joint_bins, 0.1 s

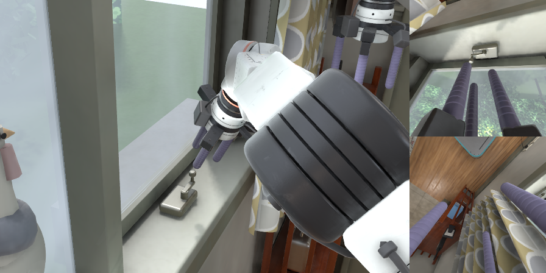R joints 166 71 59 115 55 164 153, 371 -357 1313, 0 0 -100, 0 100 0, 116. L joints 133 8 66 90 -50 -66 95, 623 -145 1183, 42 -24 -88, 5 97 -24, 40. Torso joints 760. Camera 332 591 1631, 33 -83 -46, -92 -39 5

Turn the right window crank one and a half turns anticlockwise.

128 128 128 128 128 128 128 255 126 123 124 127 117 139 132 87 128
